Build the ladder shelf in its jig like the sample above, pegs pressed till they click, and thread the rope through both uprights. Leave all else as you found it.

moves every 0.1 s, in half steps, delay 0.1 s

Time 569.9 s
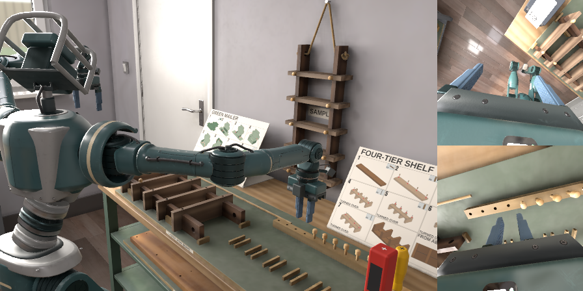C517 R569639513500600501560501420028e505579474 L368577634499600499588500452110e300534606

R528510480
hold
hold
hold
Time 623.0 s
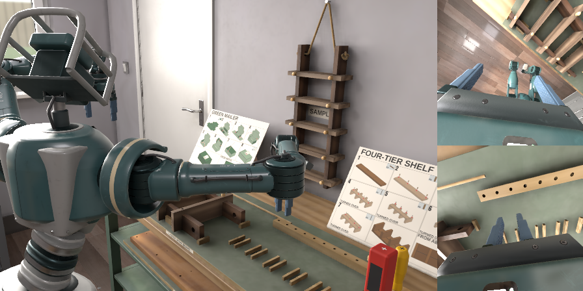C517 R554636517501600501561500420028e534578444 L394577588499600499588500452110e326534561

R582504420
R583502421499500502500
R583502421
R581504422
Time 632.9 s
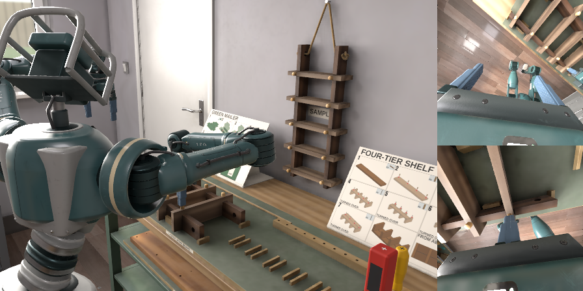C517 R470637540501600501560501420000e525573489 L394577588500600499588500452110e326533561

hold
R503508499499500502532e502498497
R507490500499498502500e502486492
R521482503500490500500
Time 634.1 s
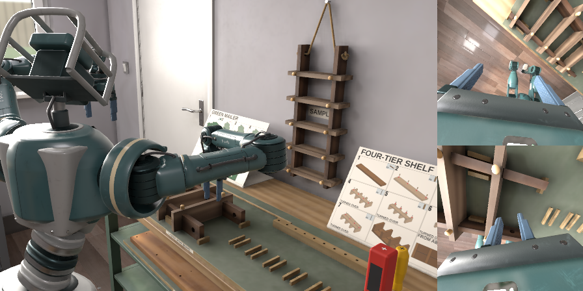C517 R501634545500600500594500467032e531574476 L394577588499600499588500452110e326534561

R604502517501442498500
R602502516501442498500
R601504518500442500500
R599514521500442500500
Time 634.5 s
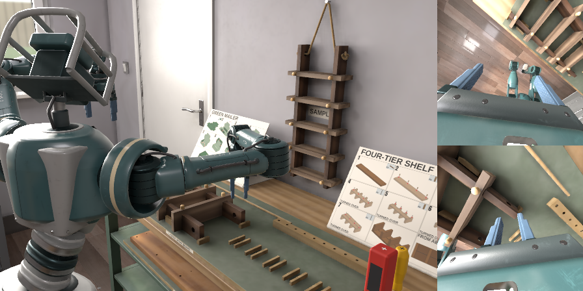C517 R523634549500600500600500508032e531576475 L394577588499600499588500452110e326534561

R598528523501444498500
R594544525501446498500
R587554526499450497500
R570550523499458497500
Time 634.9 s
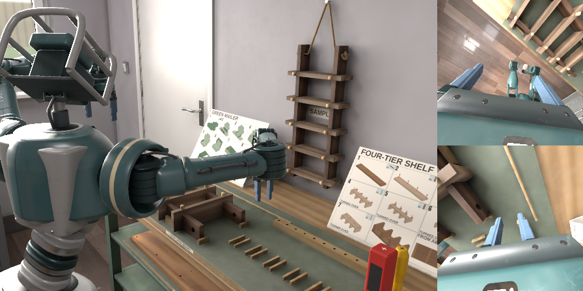C517 R543641554500600500589500546032e529580482 L394577588499600499588500452110e326534561

R550538518501470498500
R526522511501482498500
hold
hold
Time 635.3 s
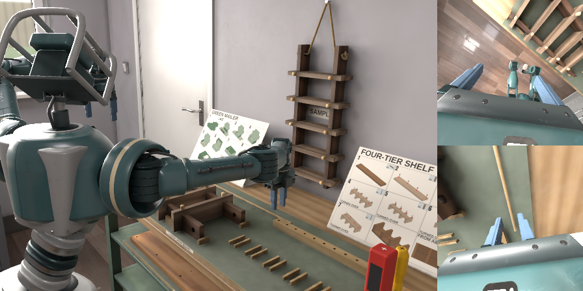C517 R552648557500600500579500562032e526584487 L394577588499600499588500452110e326534561

hold
R500516500502504501500
R500530500502506501490
R500536500502504501500
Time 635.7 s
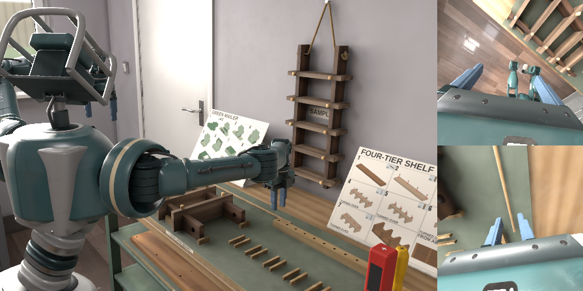C517 R552650556500600500580500560032e526585487 L394577588499600499588500452110e326534561

R500532500
R500528500
R500524500
R498516499
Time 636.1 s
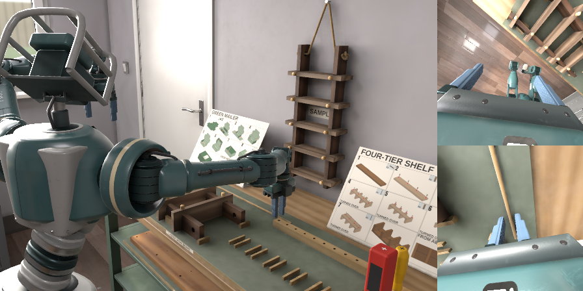C517 R552657556500600501580499560022e526588487 L394577588499600499588500452110e326534561

hold
hold
R500500500500500500478
hold
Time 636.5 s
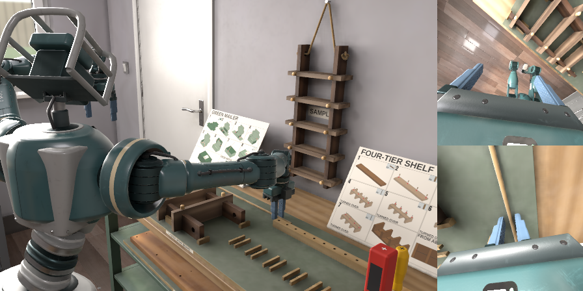C517 R552658556500600501580499560021e526588487 L394577588499600499588500452110e326534561

hold
hold
hold
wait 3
R497478505
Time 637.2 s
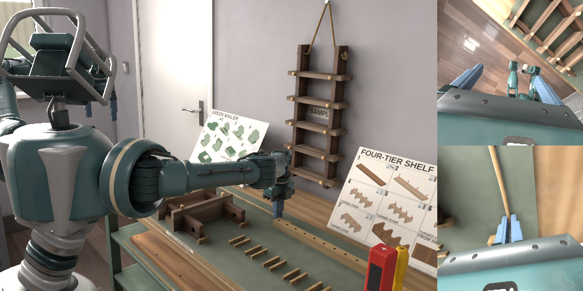C517 R552658556500600501580499560006e526588487 L394577588499600499588500452110e326534561

R493460508500502500500
R490462508500512500500
R490480508499522502500e497484505
R492490509501526503500
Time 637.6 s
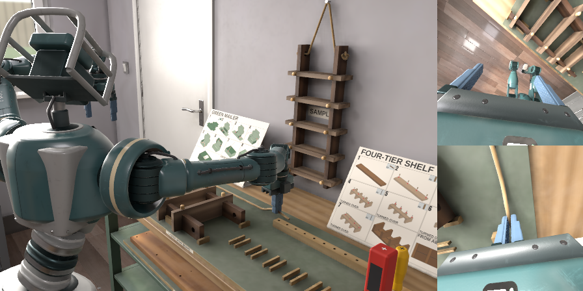C517 R551652558500600501584499555006e526585488 L394577588499600499588500452110e326534561

R494494506500528500500
R492496505500530500500
R492498505500532500500
R491498507500532500500
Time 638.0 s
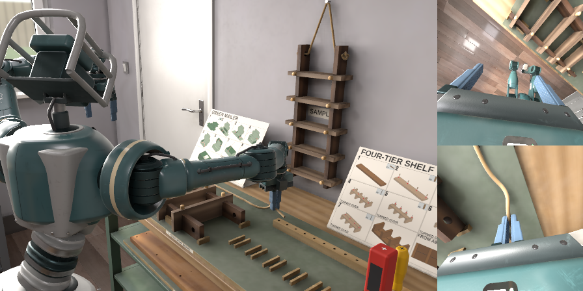C517 R549650559500600501593500536006e526584488 L394577588499600499588500452110e326534561

R489498507500534500500
R485500510500542500500
R484500511500550500500
R482500510500554500500
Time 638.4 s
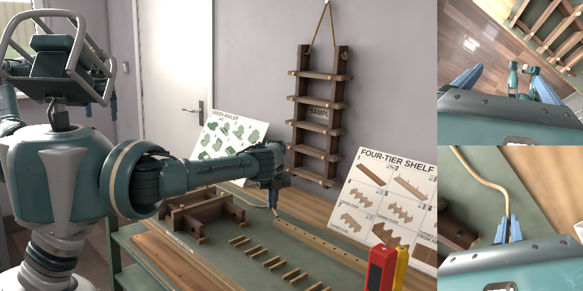C517 R546650561500600501600500508006e525584490 L394577588499600499588500452110e326534561

R481500509500554500500
R480500507500554500500
R478500506502556501500
R472500504502556501500
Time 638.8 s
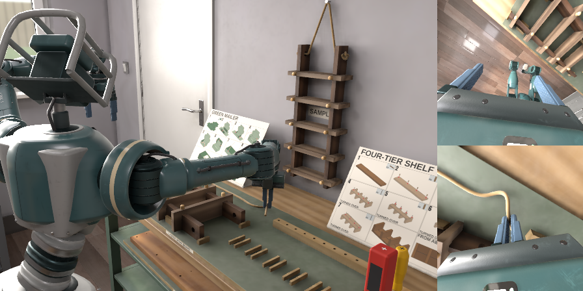C517 R542650563500600501595500469006e525583490 L394577588499600499588500452110e326534561

R467500501500556500500
R463502497500554500500
R462502494499554502500
R469502493499544502500
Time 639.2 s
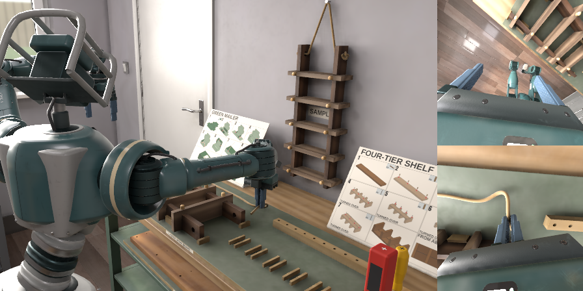C517 R535650563501600502575501434006e526583488 L394577588499600499588500452110e326534561

R477502496499532502500
R488502497500518500500
hold
hold
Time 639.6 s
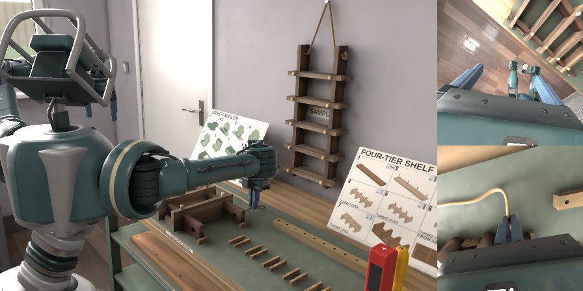C517 R531651562500600501560501420006e526582488 L394577588499600499588500452110e326534561

hold
R491500495
R484500488
R481500484497500501500
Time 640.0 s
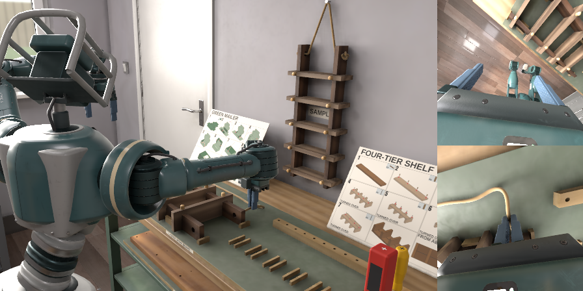C517 R529651561501600501560501420006e527582486 L394577588499600499588500452110e326534561

R480502483
R477502484
R475502483
R476502481
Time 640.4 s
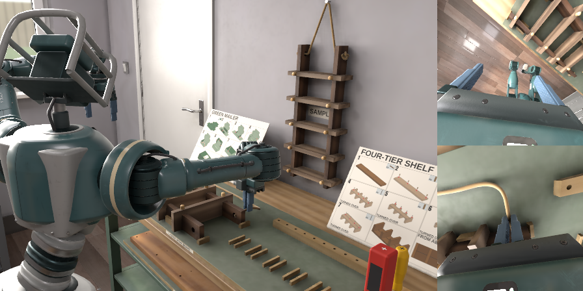C517 R525651557500600500560500420006e528582484 L394577588499600499588500452110e326534561

R476504481
R477504484
R479504485e504492489
R486502489
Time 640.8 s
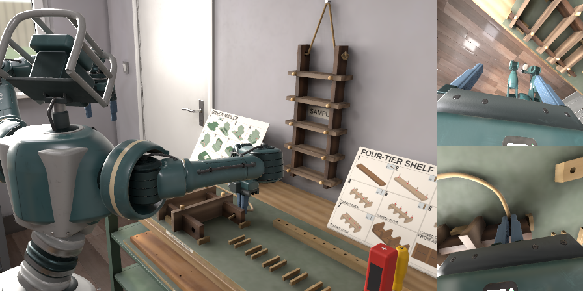C517 R520652553500600500560500420006e529581481 L394577588499600499588500452110e326534561

hold
hold
hold
R498500499500500500532
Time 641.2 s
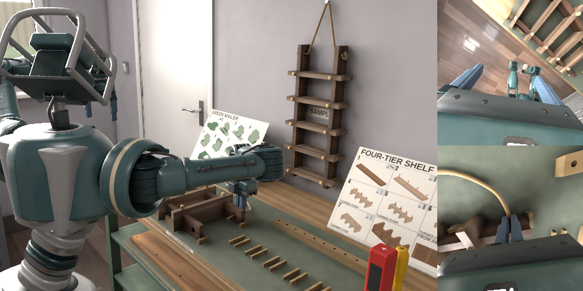C517 R519652553500600500560500420006e529581481 L394577588499600499588500452110e326534561

hold
R500500500
hold
hold
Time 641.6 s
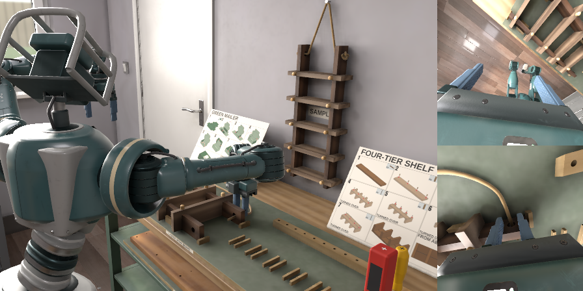C517 R519652553500600500560500420038e529581480 L394577588499600499588500452110e326534561

R500500500
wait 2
R500498500
R500494500
R500488500
R502472501
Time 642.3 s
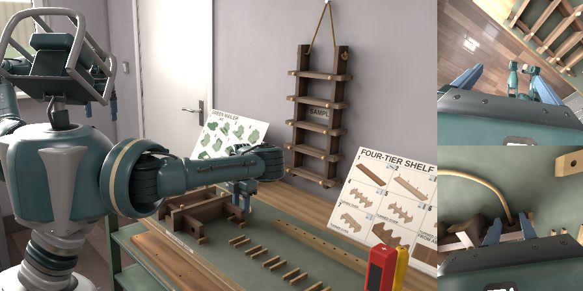C517 R519651553500600500560500420038e529580480 L394577588499600499588500452110e326534561

R500456500
R495450497
R489456491
R474472480
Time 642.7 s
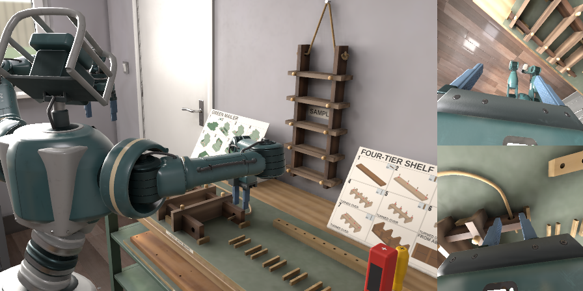C517 R518642553500600500560500420038e530577479 L394577588499600499588500452110e326534561

R463490471
R463508471
R469524477500500500500
R482542487
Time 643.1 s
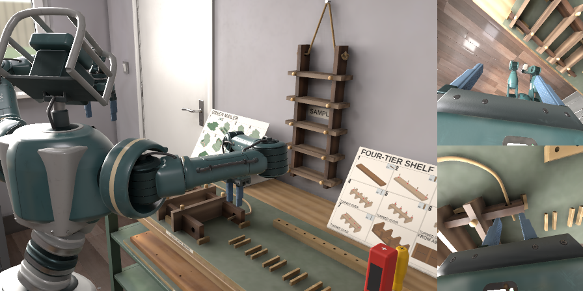C517 R512641547500600500560500420038e531577475 L394577588499600499588500452110e326534561

R495552497
R502554501
R502546501
R500528500
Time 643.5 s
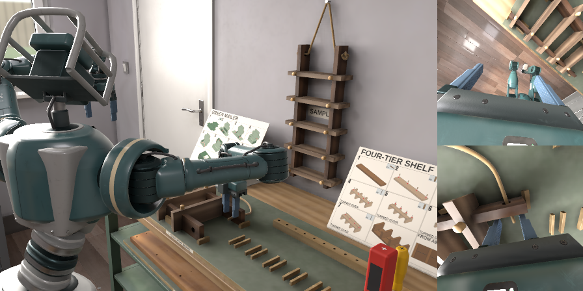C517 R510652546500600500560500420038e531581476 L394577588499600499588500452110e326534561

R500510500
hold
hold
R500500500500500500462
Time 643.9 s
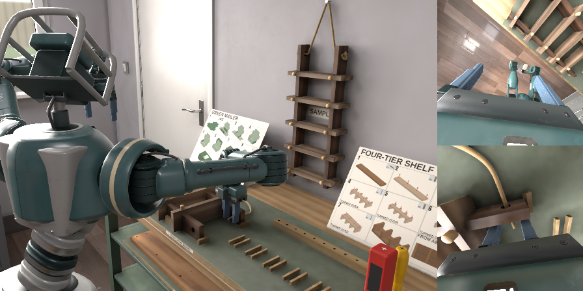C517 R510654546500600500560500420038e531582476 L394577588499600499588500452110e326534561

hold
hold
hold
hold
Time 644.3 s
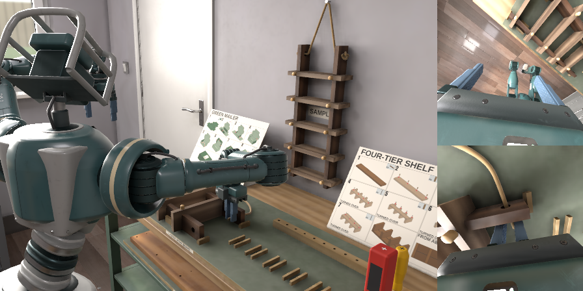C517 R510654546500600500560500420008e531582476 L394577588499600499588500452110e326534561

hold
hold
hold
R484500488
R464500474e504492489
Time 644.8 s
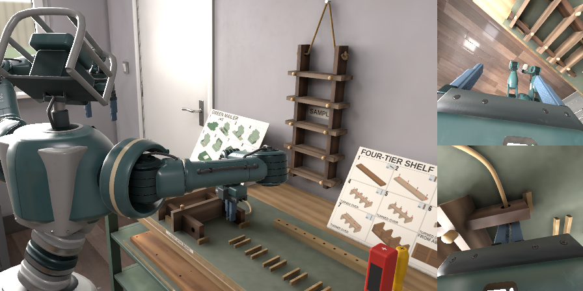C517 R509654545500600500560500420006e531582476 L394577588499600499588500452110e326534561

R450502463
R444502458
R440504456
R440504456
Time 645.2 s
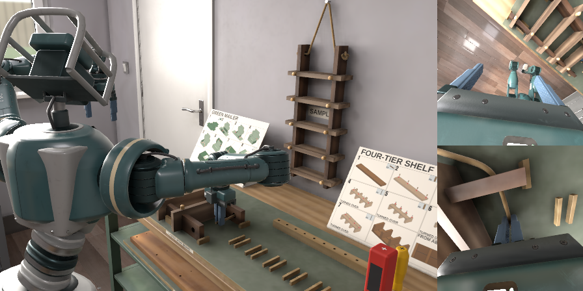C517 R498654537501600501560500420006e532581473 L394577588499600499588500452110e326534561

R447506460
R453510465
R461512472501498503500
R470512480501498503522
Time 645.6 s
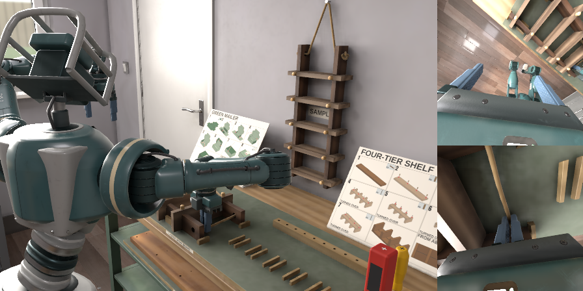C517 R488656529500600501560500420006e532583472 L394577588499600499588500452110e326534561

R484506488
hold
hold
hold
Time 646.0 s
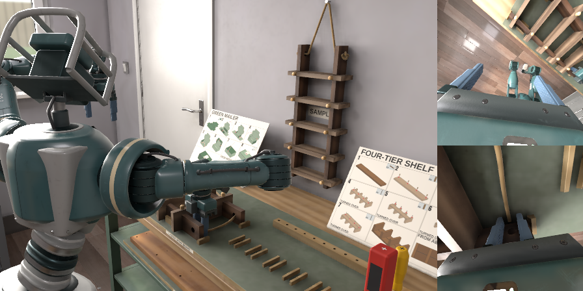C517 R486657528500600501561501420028e532583472 L394577588499600499588500452110e326534561

hold
R516500512500502500500
R532498524498504499494e500490504
R543498530498504499500
R543500530501504498500
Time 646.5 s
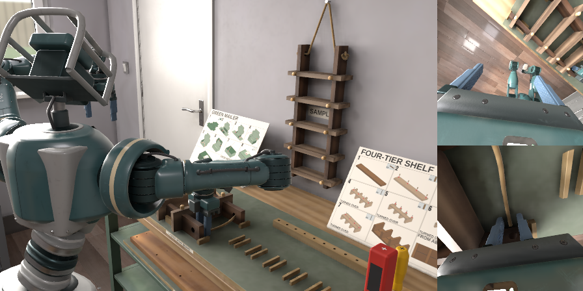C517 R490657531500600500559500419022e532582472 L394577588499600499588500452110e326534561

R536506526
R527508521
R514506511
R505502503
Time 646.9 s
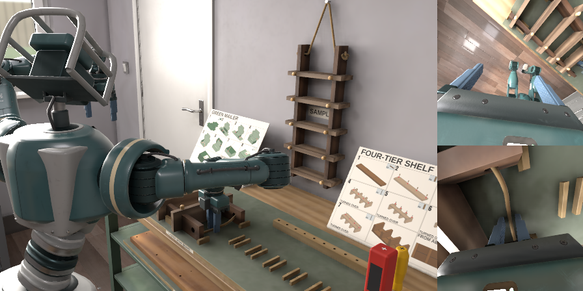C517 R497658536500600500558500419022e532583473 L394577588499600499588500452110e326534561

hold
R502500501500500500478
hold
hold
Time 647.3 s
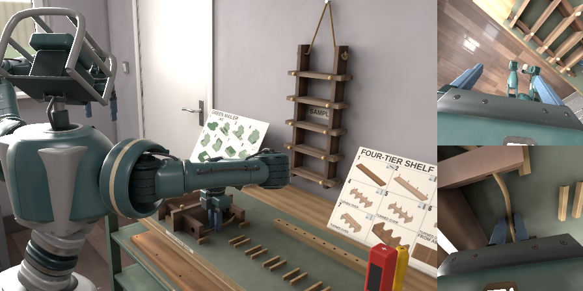C517 R497658536500600500558500418010e532583473 L394577588499600499588500452110e326534561

hold
hold
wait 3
R499484502498498499500
R497468501
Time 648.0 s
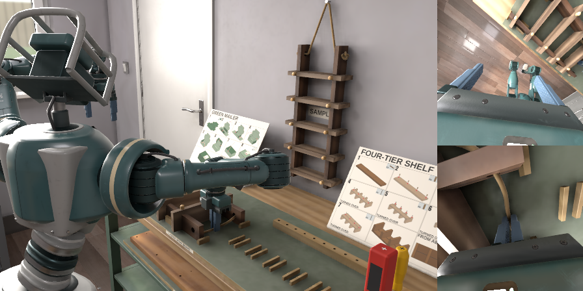C517 R497658536500600500558500419006e532582473 L394577588499600499588500452110e326534561

R496464500500496500500
R493472496
R487484490
R481494484
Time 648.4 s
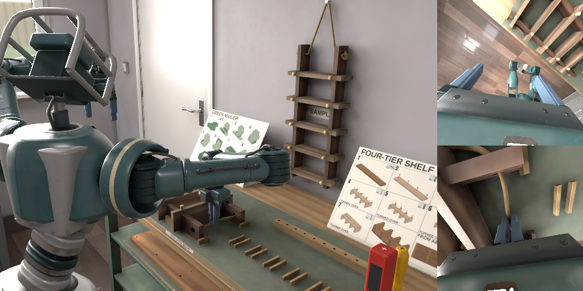C517 R496651536501600500560500420006e532580472 L394577588499600499588500452110e326534561

R476502481
R474504480
R473504479
R471504478499498502500
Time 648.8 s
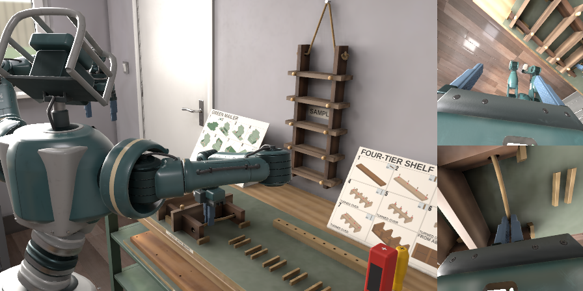C517 R491651532501600500560500420006e532580471 L394577588499600499588500452110e326534561

R471504478
R474504480e500498504
R486502489e500496504
R495500497e498498503
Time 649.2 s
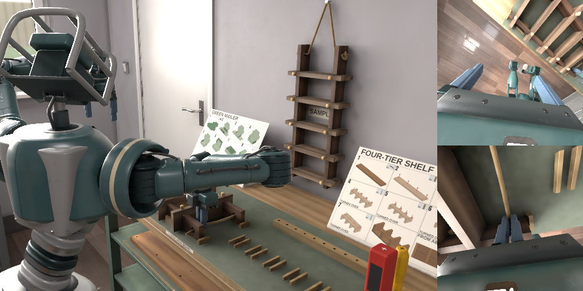C517 R485652528500600500561500420006e532580472 L394577588499600499588500452110e326533561

Re497500501
hold
R500500500
R500500500500500500532
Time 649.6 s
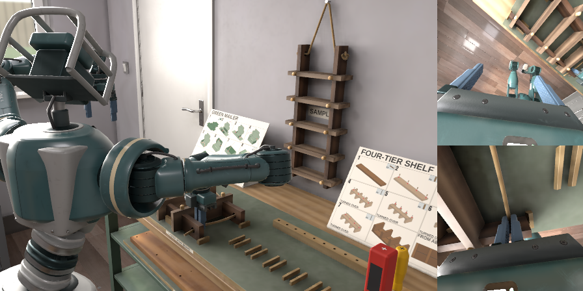C517 R485652528500600500561500420006e532580472 L394577588499600499588500452110e326534561

hold
hold
hold
hold
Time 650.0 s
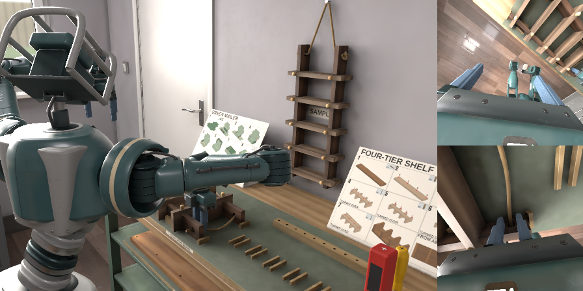C517 R485652528500600500561500420035e532580472 L394577588499600499588500452110e326533561

hold
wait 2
R500498500
R500494500
R500488500
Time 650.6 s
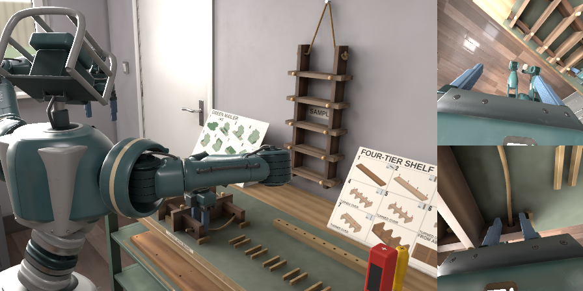C517 R485651528500600500561500420038e532580472 L394577588499600499588500452110e326533561

R502472501
R502456501
R495450497501502498500
R487454490
